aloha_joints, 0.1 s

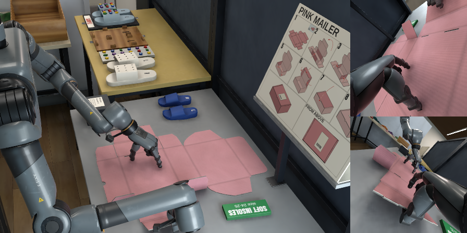R joints 4 27 2 90 81 -89 -83, 464 -251 30, 4 30 -95, 10 95 30, 33, tips 17 12 110, 27 80 111, 6 44 75, -13 40 67. L joints 22 44 -68 109 4 -49 48, 472 56 17, 8 6 -99, -83 55 -3, 67, tips 17 12 122, 28 -99 125, 6 -44 75, -13 -40 67. Torso joints 741. Base. Camera 153 -1181 1053, 27 79 -55, 95 -32 1
[0.379, 0.765, -1.182, 1.897, 0.065, -0.864, 0.836, 0.69, 0.017, 0.012, 0.122, 0.028, -0.099, 0.125, 0.006, -0.044, 0.075, -0.013, -0.040, 0.067, 0.066, 0.471, 0.043, 1.577, 1.413, -1.550, -1.451, 0.34, 0.017, 0.012, 0.110, 0.027, 0.080, 0.111, 0.006, 0.044, 0.075, -0.013, 0.040, 0.067, 0.741, 0.000, 0.000, 0.000]

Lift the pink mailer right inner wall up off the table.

[0.373, 0.756, -1.191, 1.861, 0.057, -0.842, 0.834, 0.54, 0.017, 0.008, 0.122, 0.028, -0.092, 0.127, 0.006, -0.044, 0.075, -0.013, -0.040, 0.067, 0.057, 0.441, 0.056, 1.668, 1.457, -1.562, -1.373, 0.34, 0.017, 0.013, 0.110, 0.027, 0.080, 0.111, 0.006, 0.044, 0.075, -0.013, 0.040, 0.067, 0.740, 0.000, 0.000, 0.000]
